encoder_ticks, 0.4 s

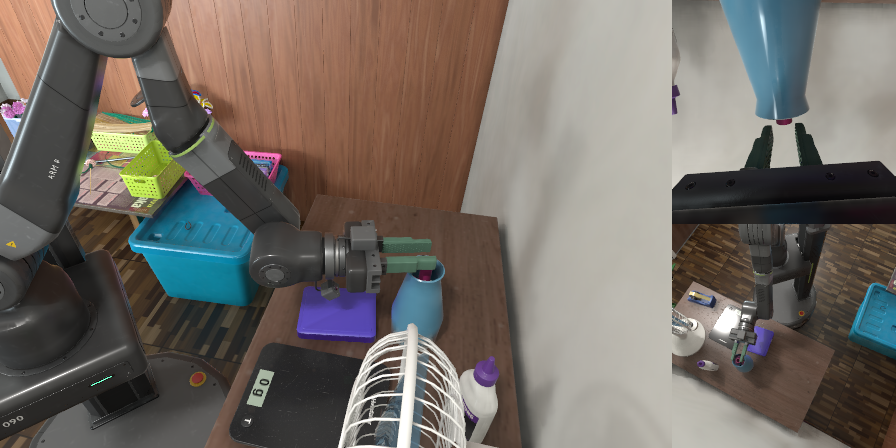R joints -68 47 103 10 -59 -5, 385 551 197, 51 86 -1, -86 51 0, 27. Torso joints 390. Camera 706 193 639, -65 41 -64, 53 85 -1
1272,2580,3215,2163,1375,1988,27,390

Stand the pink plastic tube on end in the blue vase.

1257,2403,3248,2283,1655,1867,85,390
